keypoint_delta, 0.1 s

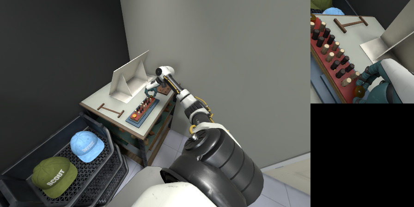R -24 536 596, 0 100 0, -100 0 7, 19, tips 15 29 124, 24 64 126, 7 63 125, -10 40 66, -21 39 60. Base. Head -46 45. Camera 603, 1 72 69, 100 -1 0

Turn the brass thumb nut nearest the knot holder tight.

R500500499482500495521500507t501515495i499494498m499493498r500500497l501500497 B500500500
